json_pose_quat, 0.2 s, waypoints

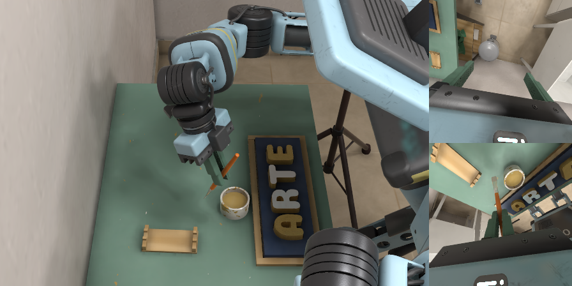R 481 44 161, -33 23 -92, -58 -81 0, 9. L 395 478 330, 0 0 -100, 0 100 0, 110. Base. Camera 525 749 1016, -3 -68 -73, -100 2 2
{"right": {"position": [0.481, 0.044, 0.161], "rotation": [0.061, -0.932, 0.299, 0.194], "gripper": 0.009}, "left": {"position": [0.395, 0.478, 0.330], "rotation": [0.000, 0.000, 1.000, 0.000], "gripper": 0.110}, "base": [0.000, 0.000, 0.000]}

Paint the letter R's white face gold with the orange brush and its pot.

{"right": {"position": [0.469, 0.024, 0.165], "rotation": [0.103, -0.893, 0.335, 0.281], "gripper": 0.000}, "left": {"position": [0.395, 0.477, 0.330]}}
